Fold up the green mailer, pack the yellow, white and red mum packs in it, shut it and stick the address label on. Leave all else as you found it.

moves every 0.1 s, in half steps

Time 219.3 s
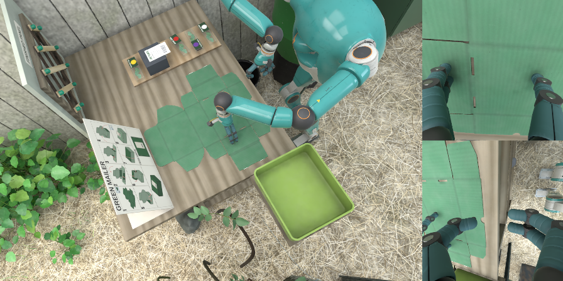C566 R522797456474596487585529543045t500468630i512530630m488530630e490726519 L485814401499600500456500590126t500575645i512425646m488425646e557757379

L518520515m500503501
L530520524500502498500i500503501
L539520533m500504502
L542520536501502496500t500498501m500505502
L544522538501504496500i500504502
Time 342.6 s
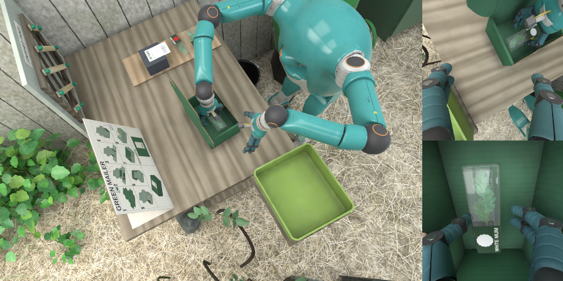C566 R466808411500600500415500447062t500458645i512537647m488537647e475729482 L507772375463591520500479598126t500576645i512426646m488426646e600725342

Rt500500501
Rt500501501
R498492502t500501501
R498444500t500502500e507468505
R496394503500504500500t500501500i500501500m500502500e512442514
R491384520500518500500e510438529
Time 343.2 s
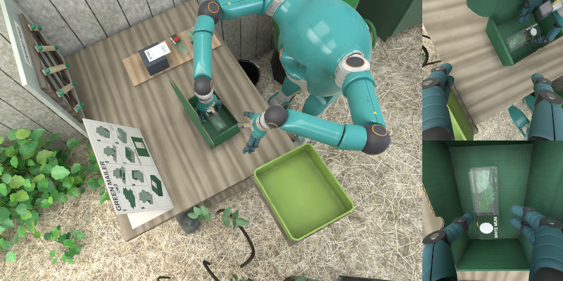C566 R466796411500600500415500448060t500460646i512537647m488537647e477722483 L507772375463591520500479598126t500576645i512426646m488426646e600725342

R482402541500534502500
R468436567502554502500i500501500
R454462586504570499500
R447480595504576499500
R448488597502578500500e494478580
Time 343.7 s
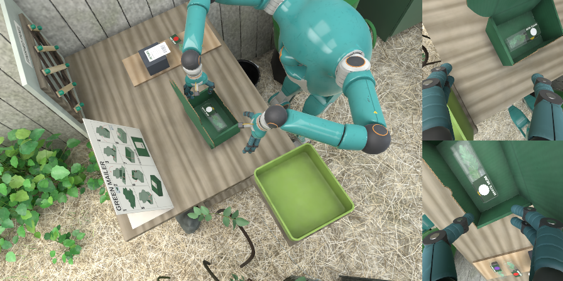C566 R458780427500600501400500491062t500460646i512538647m488539647e475712501 L507772375463591520500479598126t500576645i512426646m488426646e600725342

R448494601502578500500e498480579
R452494600504576499500
R454494602504576499500
R459498603504578499500
R463496605502578500500
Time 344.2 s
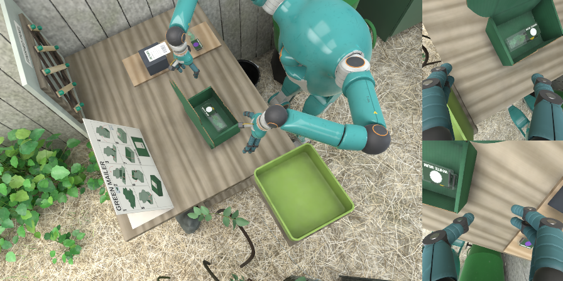C566 R444778458503600502425501566062t500460646i512538647m488539647e474709523 L507772375463591520500479598126t500576645i512426646m488426646e600726342

R463496609502578498500e512500581
R465498608502576498500e512510581
R465498606502576498500e512520579
R465498606502578498500
R463496607502578498500e514528571
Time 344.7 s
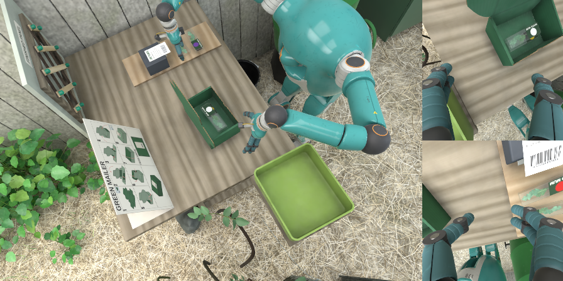C566 R434778488506600499489502599062t500460646i512538647m488539647e478712545 L507772375463591520500479598126t500576645i512426646m488426646e600726342

R465498606502578498500
R465504606504576497500
R465510604502576498500
R467518604502576500500
R467524604500576500500
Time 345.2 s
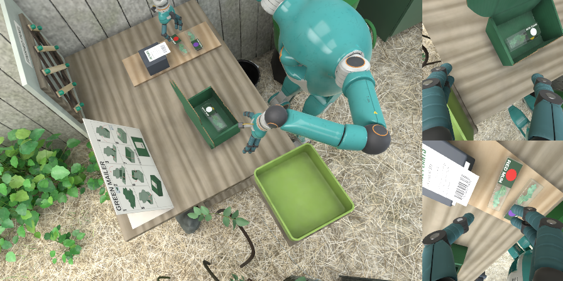C566 R426779514507600495553501585062t500460646i512538647m488539647e483720561 L507772375463591520500479598126t500576645i512426646m488426646e600726342

R470526595500570498500
R480518559500544498500
R494506517
hold
hold
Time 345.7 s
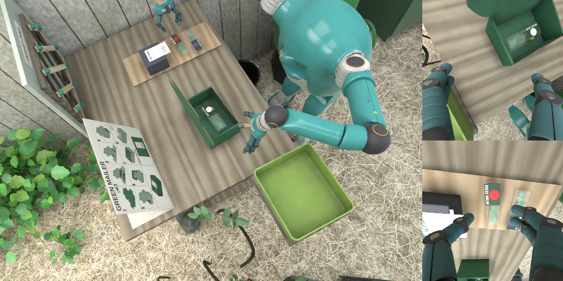C566 R421783531505600492583500557062t500460646i512538647m488539647e485723566 L507772375463591520500479598126t500576645i512426646m488426646e600725342

hold
hold
R500536500
R498574500
R499588504
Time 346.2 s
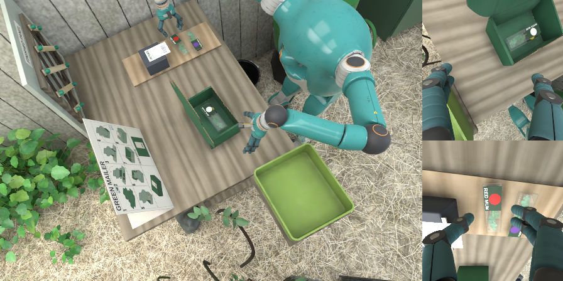C566 R421794531505600493582500557062t500460646i512538647m488539647e484724566 L507772375463591520500479598126t500576645i512426646m488426646e600725342

R500580502
R502568500
R500554500
R500540500
R500530500
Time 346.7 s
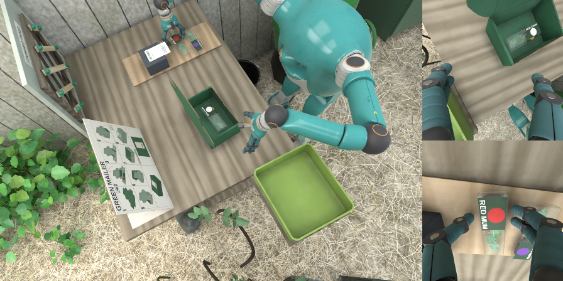C566 R421809531505600493582500557062t500460646i512538647m488539647e482728564 L507772375463591520500479598126t500576645i512426646m488426646e600725342

R500516500
R500506500
Rt500505500i500495501m500495500
hold
Rm500495500
Rt500505500i500495500m500495500
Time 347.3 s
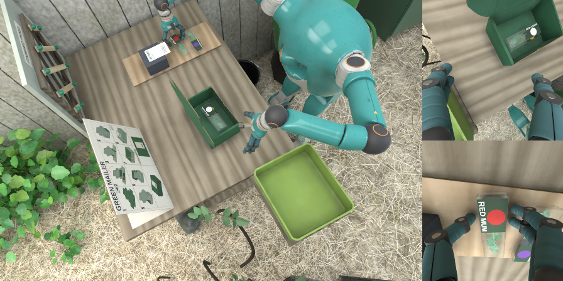C566 R421810531505600493582499557056t500463646i512538647m488535647e481728564 L507772375463591520500479598126t500576645i512426646m488426646e600725342

Rt500505500i500495500m500495500
Rt500505500i500499500m500495500
Rt500506500i500499500m500495500
Ri500499500m500495500
Rt500506499i500499500m500494499
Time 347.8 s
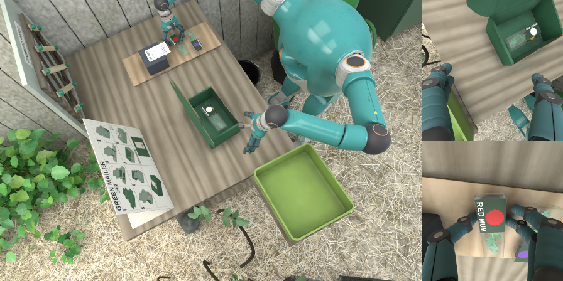C566 R420810531505600493582500557050t500467646i512539646m488528647e481728564 L507772375463591520500479598126t500576645i512426646m488426646e600726342

Rt500506499i500499500m500499499
Rt500504499i500497500m500498499
Rt500507498i500494500m500495499
Rt500509498i500492500m500492499
Rt500509498
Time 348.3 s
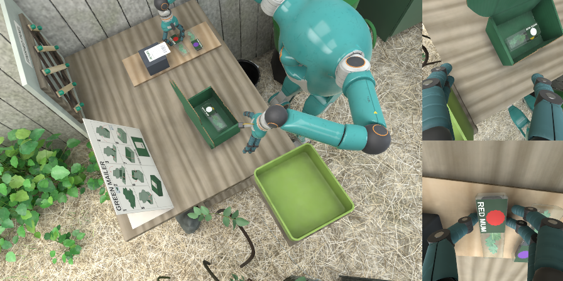C566 R421810531505600493582500557047t500469645i512538646m488528647e481728564 L507772375463591520500479598126t500576645i512426646m488426646e600726342

R500498500m500491498
R500484500i500493500m500490498
R498464500t500508499m500489498
R500450500
R500442500
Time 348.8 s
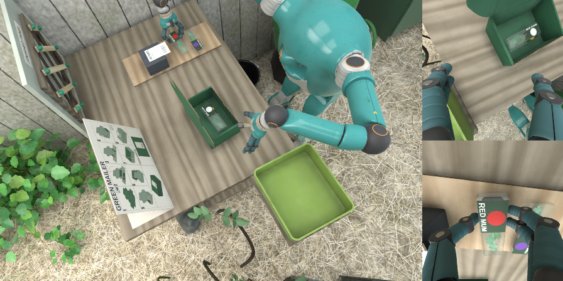C566 R421803531505600493582500557042t500471645i512532646m488529647e483727566 L507772375463591520500479598126t500576645i512426646m488426646e600725342

R500434500t500508498i500498500m500488497
R498444500
R500474502
hold
hold
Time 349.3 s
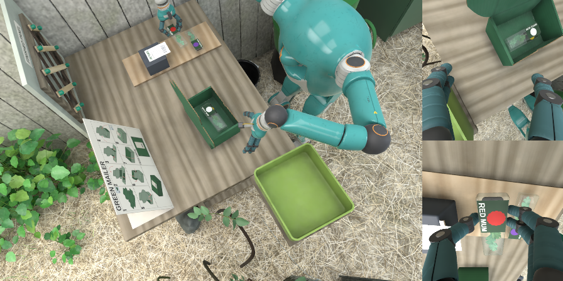C566 R421793531505600492582500557042t500471645i512531646m488529647e484726567 L507772375463591520500479598126t500576645i512426646m488426646e600725342

hold
R505468479500466500500 Lt500491500i500509500m500509500
R512436460500434500500 Lt500488500i500513500m500513500
R516434447500426500500 Lt500488500i500512500m500512500
R519448439500424500500 Lt500491500i500511500m500511500
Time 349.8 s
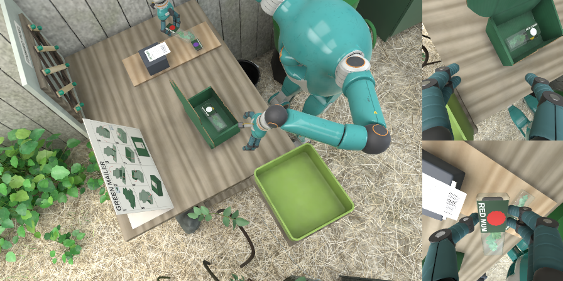C566 R424781522508600496548500587042t500471645i512531646m488529647e483723564 L507772375463591520500479598108t500563646i512439647m488439647e600725342

R520470430500424500500 Lt500493500i500512500m500512500
R523486422500424500500 Lt500494500i500512500m500512500
R528498417500426498500e482484458 Lt500494500i500511500m500512500
R528500415500426498500e481482452 Lt500493500i500512500m500512500
R528500413498424500500e481484450 Lt500493500i500512500m500512500
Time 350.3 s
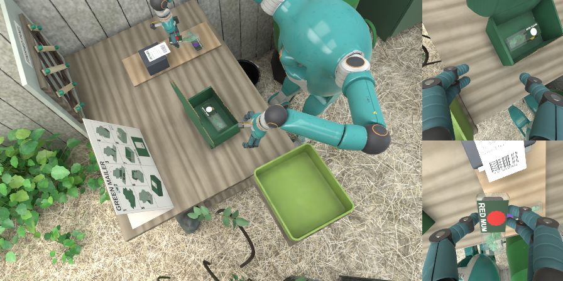C566 R430778500508600502478500598042t500471645i512531646m488529647e478719553 L507772375463591520500479598081t500554646i512455647m488456647e600726342

R528500413498424498500 Lt500492500i500512500m500512500
R528500413498424498500 Lt500491500i500512500m500512500
R528502415500424500500 Lt500491500i500512500m500512500
R528502415500426500500 Lt500491500i500512500m500512500
R530500415498426498500 Lt500491500i500505500m500505500
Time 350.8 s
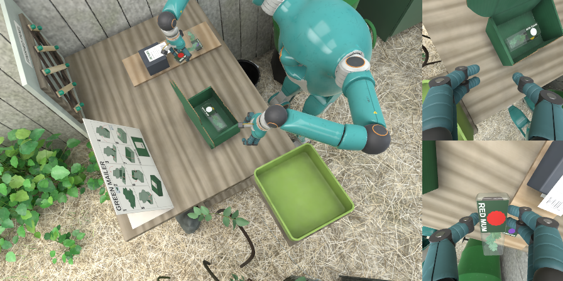C566 R438778476505600507419500558042t500471645i512531646m488529647e473717537 L507772375463591520500479598052t500541646i512472647m488473647e600726342

R528500415498426498500e491490437 Lt500488500i500505500m500505500
R528500415498426500500 Lt500488500i500503500
R530498413498424500500 Lt500488500
R532502412500426500500 Lt500496499i500505499m500505499
R535504410500434500500 Lt500496500i500501500m500501500
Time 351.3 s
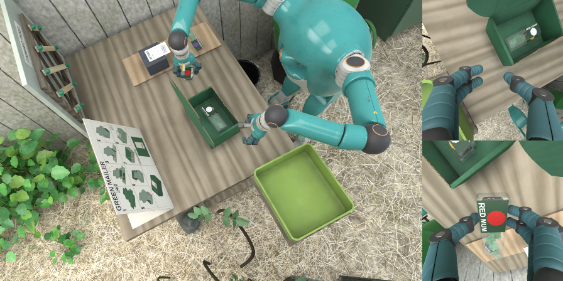C566 R446779452499600509400500492042t500471645i512531646m488529647e470716519 L507772375463591520500479598033t500527646i512477646m488477646e600725342

R540504403500440500500
R551504395498448500500e509500414
R559508392498458500500e517500407 Li500499500
R562514388500466500500e523508397
R560524388500474500500e527522393
